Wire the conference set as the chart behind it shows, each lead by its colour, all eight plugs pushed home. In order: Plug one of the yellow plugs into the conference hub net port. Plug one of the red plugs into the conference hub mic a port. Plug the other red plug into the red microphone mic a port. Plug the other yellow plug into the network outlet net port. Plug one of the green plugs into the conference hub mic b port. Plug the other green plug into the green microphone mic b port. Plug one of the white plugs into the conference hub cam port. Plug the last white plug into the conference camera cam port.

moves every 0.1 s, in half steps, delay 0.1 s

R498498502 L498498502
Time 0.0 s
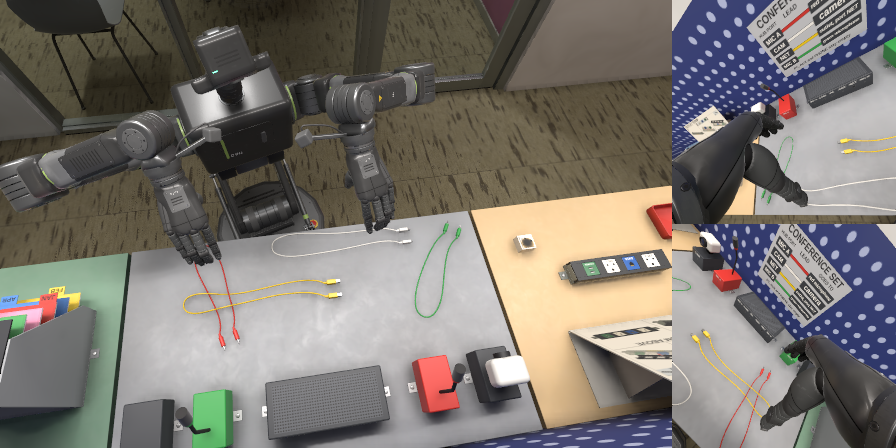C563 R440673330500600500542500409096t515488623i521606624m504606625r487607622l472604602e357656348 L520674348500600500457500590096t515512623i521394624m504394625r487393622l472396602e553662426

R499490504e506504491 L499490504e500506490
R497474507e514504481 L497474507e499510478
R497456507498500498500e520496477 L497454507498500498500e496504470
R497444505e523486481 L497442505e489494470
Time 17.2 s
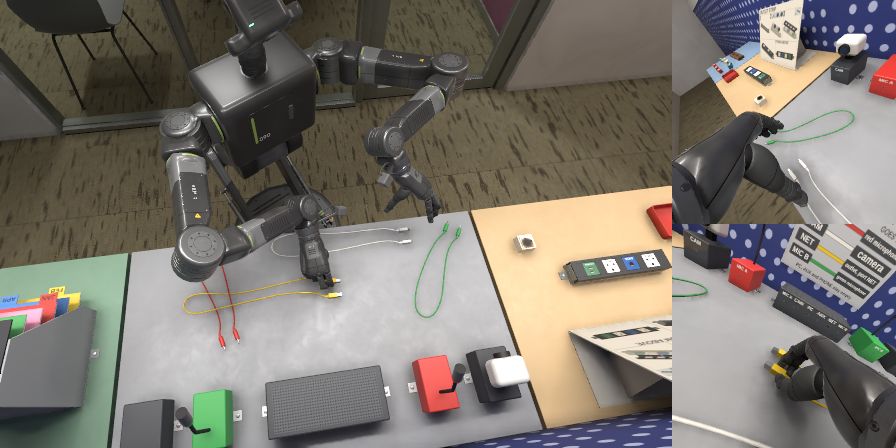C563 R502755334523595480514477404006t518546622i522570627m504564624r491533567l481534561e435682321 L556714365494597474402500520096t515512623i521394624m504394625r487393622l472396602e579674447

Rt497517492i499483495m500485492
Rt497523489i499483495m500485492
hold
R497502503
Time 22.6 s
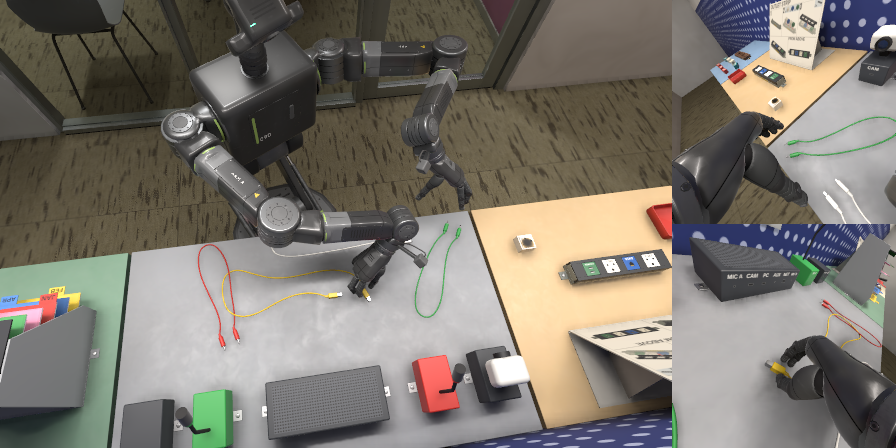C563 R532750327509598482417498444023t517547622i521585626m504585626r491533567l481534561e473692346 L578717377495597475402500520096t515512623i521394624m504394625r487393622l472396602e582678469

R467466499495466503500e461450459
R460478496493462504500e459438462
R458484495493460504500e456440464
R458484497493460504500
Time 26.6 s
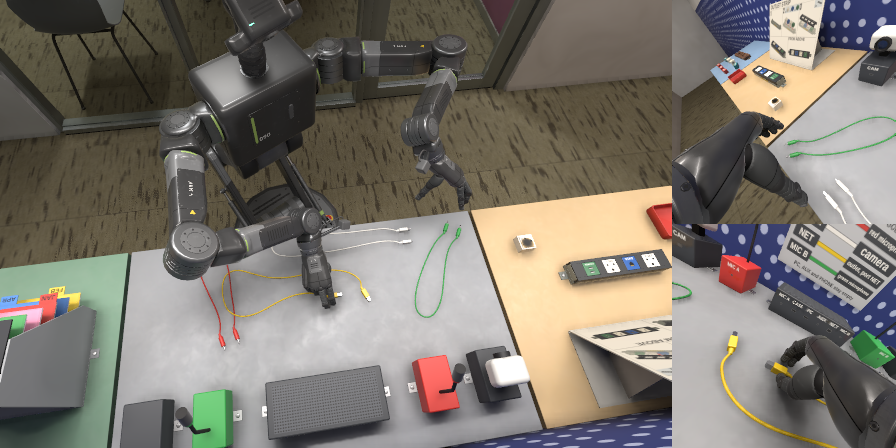C563 R504755324522596480512477403023t517548622i521585626m504586626r491533567l481534561e432677321 L578717377495597475402500520096t515512623i521394624m504394625r487393622l472396602e582678469

R498498500t500499498
R498496500t500500501
R498494500
hold
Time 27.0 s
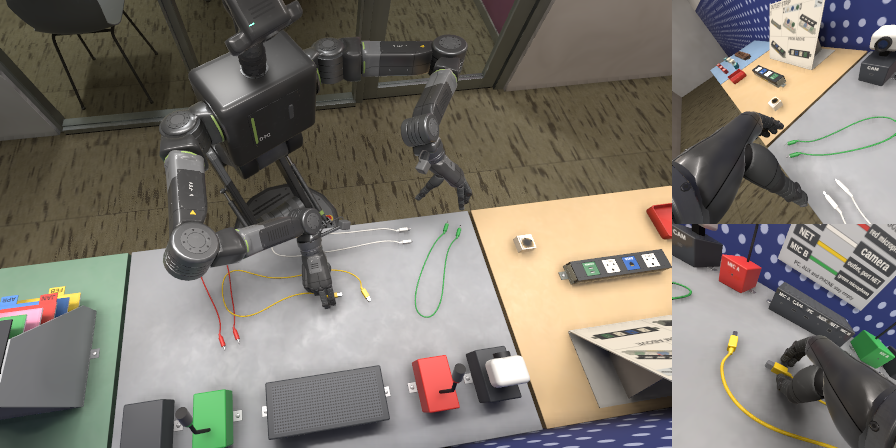C563 R504755324522596481512478403024t517546620i521585626m504586626r491533567l481534561e432677321 L578717377495597475402500520096t515512623i521394624m504394625r487393622l472396602e582678469

hold
hold
Rt501504498i500494500m500493500
Ri500487501m499489501
Ri502490502m499486499
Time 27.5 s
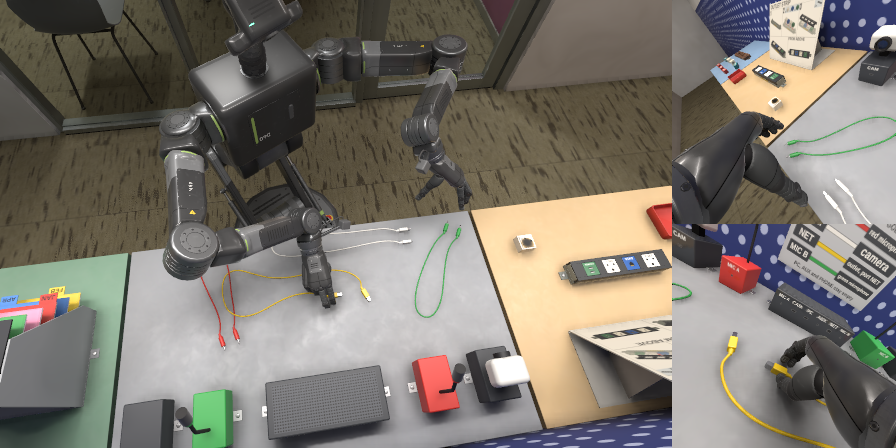C563 R504755324522596480512478403022t517547622i521584626m504584626r491533567l481534561e432677321 L578717377495597475402500520096t515512623i521394624m504394625r487393622l472396602e582678469

Ri501490501m500486498
Ri501487499m500486497
Rt500502500i500485498m501486497
Rt500505498i500483496m501486495
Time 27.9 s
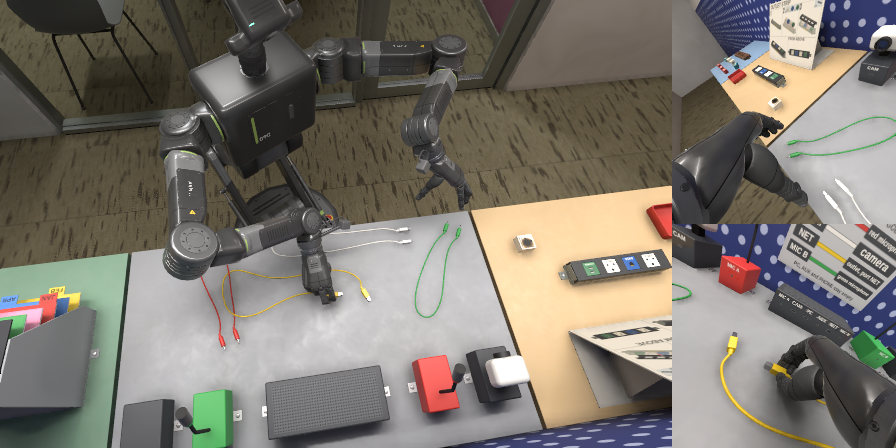C563 R504755324522596480512477403007t518548621i523571627m503567625r491533567l481534561e432677321 L578717377495597475402500520096t515512623i521394624m504394625r487393622l472396602e582678469

Rt499509496i499483495m501485494
R497502503t499514493m501484492
Rt499520490i498485496m501484492
Rt499525487
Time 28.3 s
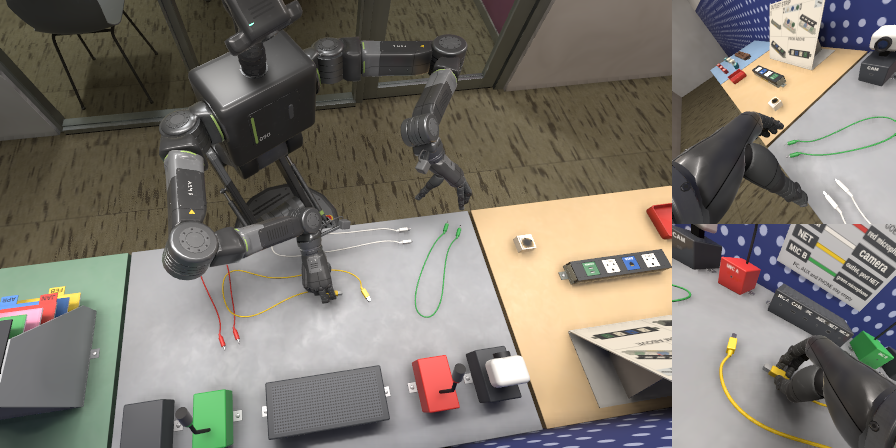C563 R504754324522595480512477403006t518544623i523566626m504562623r491533567l481534561e432677321 L578717377495597475402500520096t515512623i521394624m504394625r487393622l472396602e582678469

hold
hold
R498496502t499511496
R498486502t499515494
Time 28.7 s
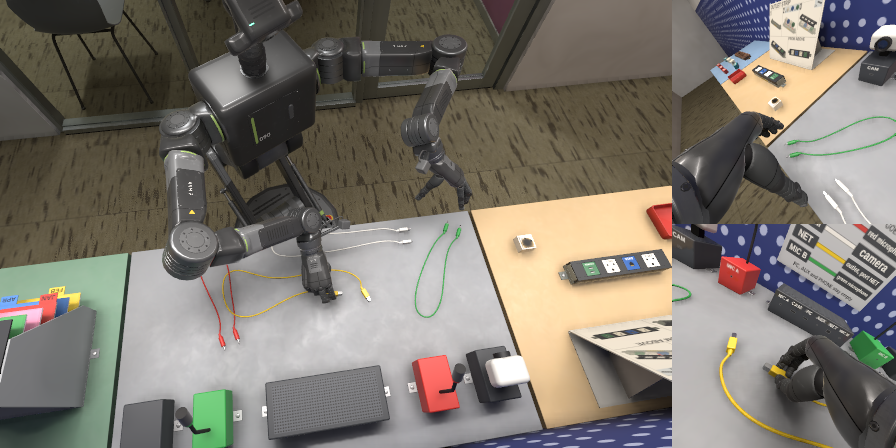C563 R504754324522596480512477403005t518545622i523567627m505562623r491533567l481534561e432677321 L578717377495597475402500520096t515512623i521394624m504394625r487393622l472396602e582678469

R498466502t499521490
R496450501t500529485m500488494
R492452491509508492500t500535479
R484464481517516486500t501537475
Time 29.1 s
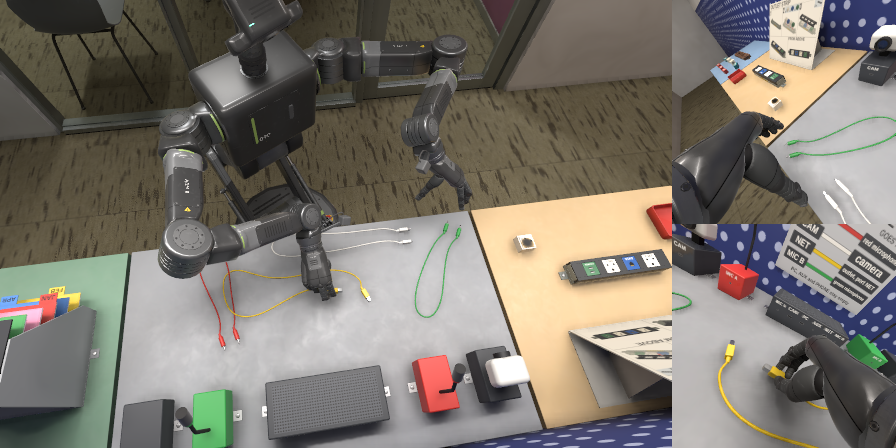C563 R504748325522596481512478403005t517543623i523566627m504560623r491533567l481534561e431674321 L578717377495597475402500520096t515512623i521394624m504394625r487393622l472396602e582678469

R480480472524522480500
R477488470526524478500
R479494470526526478500
R477494470526526478500t508492505
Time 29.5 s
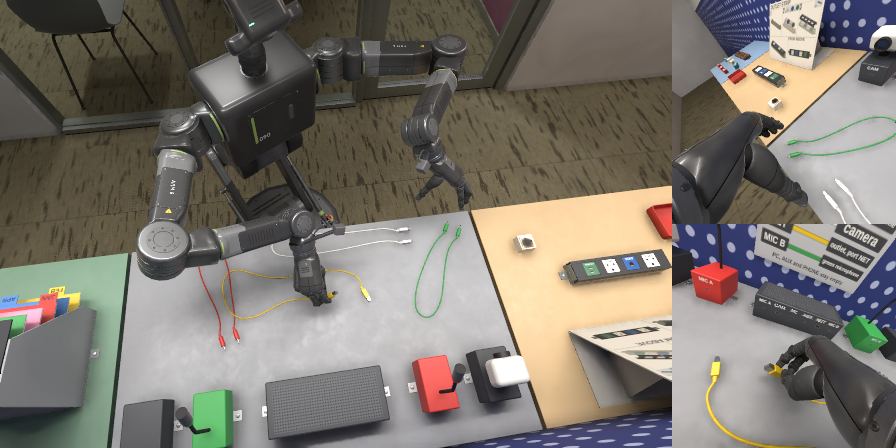C563 R501744320532594492495493400000t513556617i525570627m504559622r491533567l481534561e420673319 L578717377495597475402500520096t515512623i521394624m504394625r487393622l472396602e582678469

R478496472526524478500t512488506
R478496472526524478500t517489505
R478496472526524478500t514493502
R477494470526524480500t501503499i499494498
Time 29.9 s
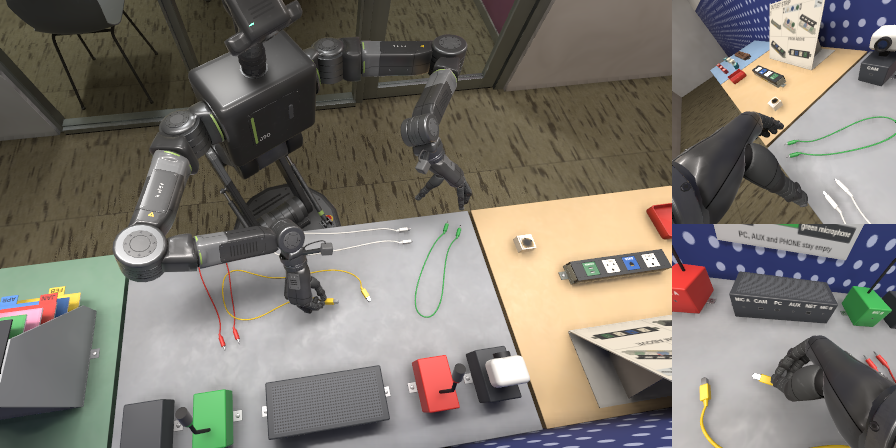C563 R497744314545589502479513403000t527542623i522555624m505548617r491533567l481534561e409676319 L578717377495597475402500520096t515512623i521394624m504394625r487393622l472396602e582678469

R478496472526524480500t491508498e450506505
R480496472526524478500t489509497i500498499e459504507 L496498499
R480496472526526478500t491508497e457508507 L482502483498506498500
R478496472526526478500e459512509 L463506463495510497500
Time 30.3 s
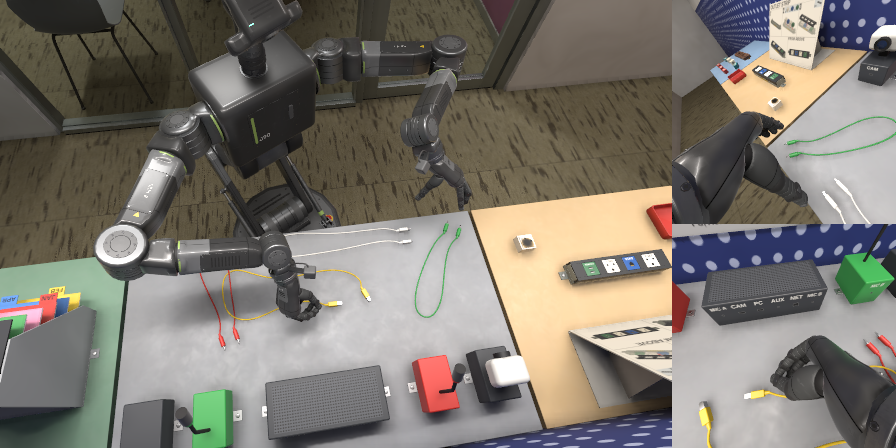C563 R494743309559581509467534412000t524543623i522554623m505548617r491533567l481534561e399677320 L578717377495597474402500520096t515512623i521394624m504394625r487393622l472396602e582678469

R478496474526524478500 L442510441493516495500
R478496472526524478500t494507497 L431512425491520496500
R478498474526524478500 L424516420491522494500
R478498474526524480500 L424516420489520494500
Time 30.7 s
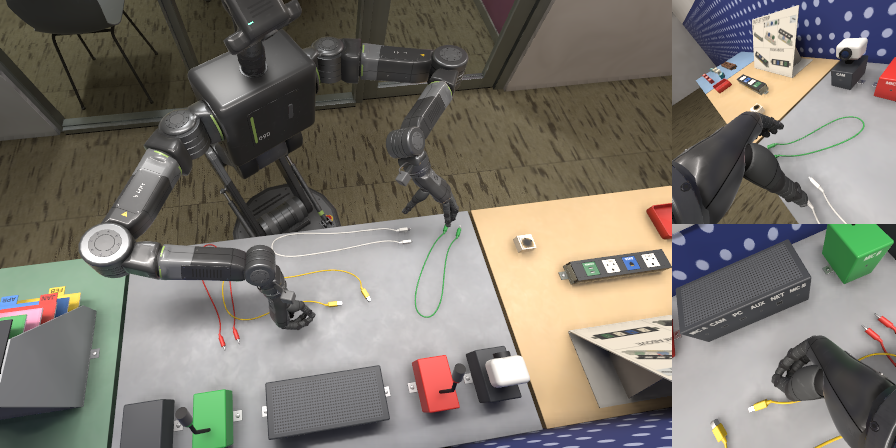C563 R490742303571569511459554426000t522544623i522555623m505548617r491533567l481534561e391679322 L567719364494595471405504532096t515512623i521394624m504394625r487393622l472396602e581678459

R479496476526524480500 L422514421489520494500
R479496476526524478500 L424514420489522496500
R480496476526526478500 L423514418489522494500
R480498476526524478500 L426516420489522494500
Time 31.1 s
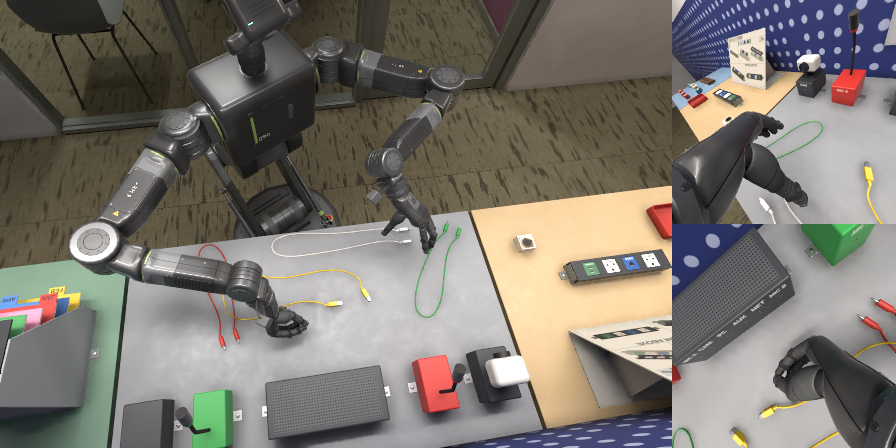C563 R487741298582556510457572445000t520544623i522555624m505548617r491533567l481534561e384682324 L552723347493593465411510544096t515512623i521394624m504394625r487393622l472396602e578681443

R480496476526524478500 L424514420489522494500
R480496476526524478500 L426514420489522494500
R481496477526526480500 L424514420489522494500
R483496477526524480500 L426514420489520494500
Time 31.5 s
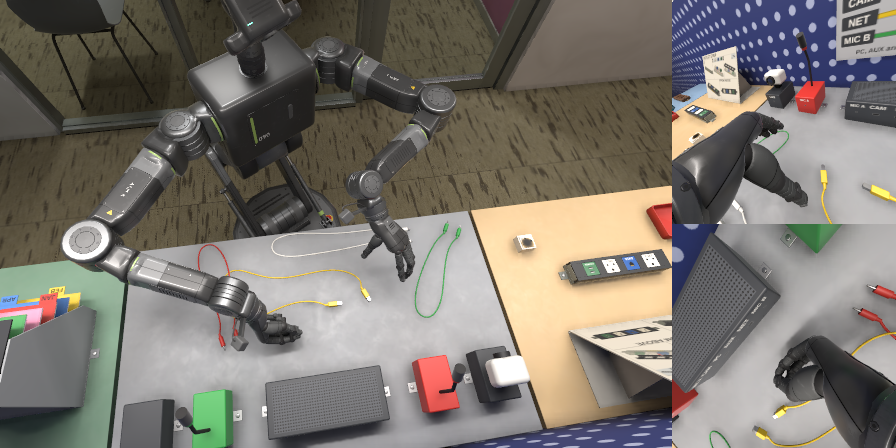C563 R483741292591542504462586466000t520544623i522555624m505548617r491533567l481534561e378684326 L537726331492591460419517556096t515512623i521394624m504394625r487393622l472396602e571684429

R484500471526524478500 L426514422489520496500
R484506463524522479500 L428514423489520496500
R492520455516516486500 L439512433489518496500
R502526453507508494500 L452508449491514496500
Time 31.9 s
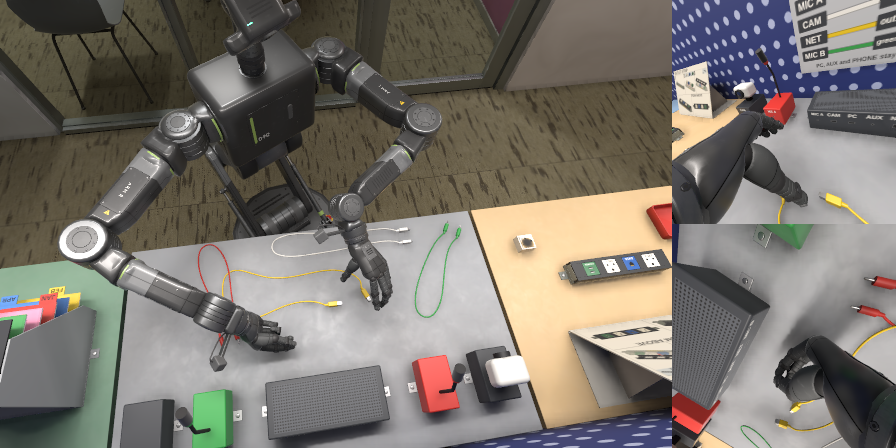C563 R480741285596529495471595488000t519544623i522555624m505548617r491533567l481534561e375686328 L522729314489589455428524565096t515512623i521394624m504394625r487393622l472396602e561688416

R507520468 L474504473
L492500491498504498500
hold
hold
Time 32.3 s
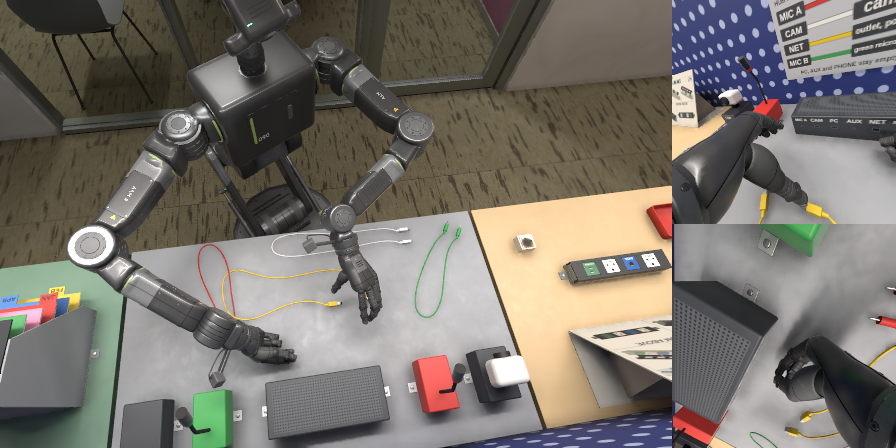C563 R481745279596528494471595490000t519544623i522555624m505548617r491533567l481534561e379688326 L517730309488588453432527568096t515512623i521394624m504394625r487393622l472396602e556689410

hold
hold
hold
R503496503 L503498503
hold
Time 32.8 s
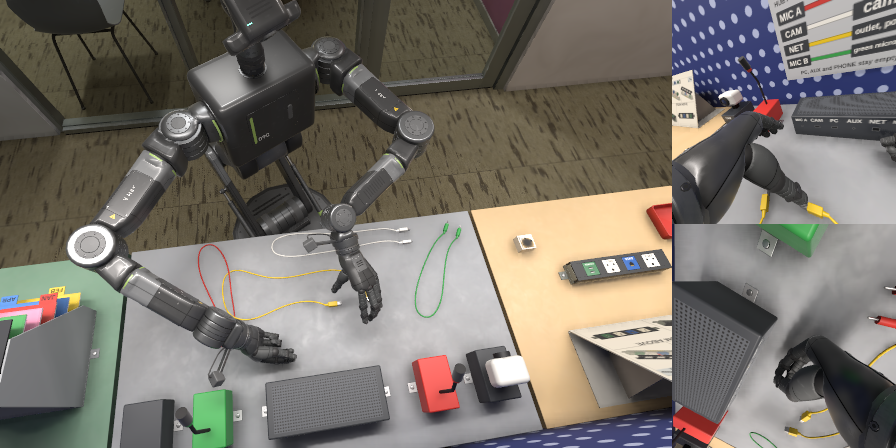C563 R481745279596528494471595490000t519544623i522555624m505548617r491533567l481534561e378688326 L517730309488587453432527568096t515512623i521394624m504394625r487393622l472396602e556689411

hold
hold
Rt497503499i499507502m500506506
Ri498511501m500515507
Ri498512502
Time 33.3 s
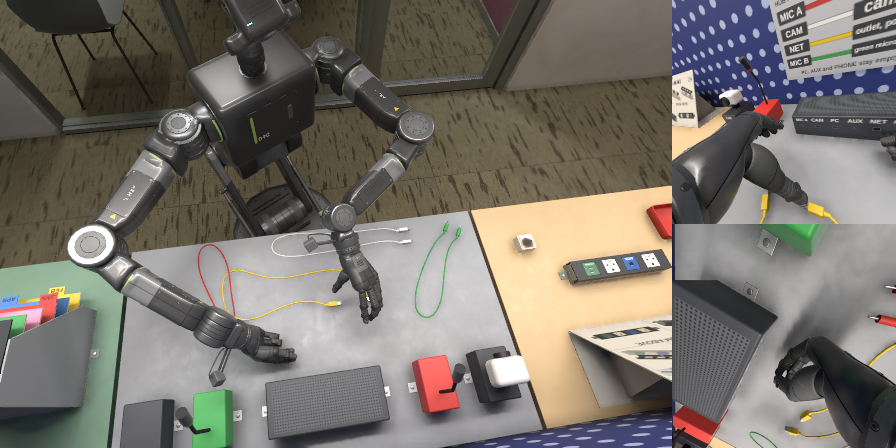C563 R481745279596528494471595490000t519544623i522555624m505548617r491533567l481534561e379688326 L518730309488587453432527568096t515512623i521394624m504394625r487393622l472396602e557689411

Ri499512501m500512503
Ri500513501m500513502
Ri501512500m500513502
Ri501512499m500513501
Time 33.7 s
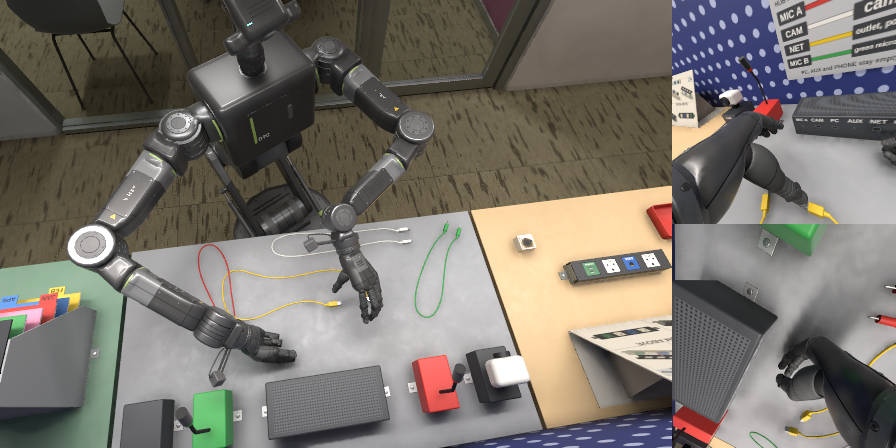C563 R481745279596528494471595490008t516547622i520572626m505566624r491533567l481534561e379688326 L518730309488587453432527568096t515512623i521394624m504394625r487393622l472396602e557689411

Ri500509499m499513500
Rm499510500
Ri500502500
R501498504m500505500
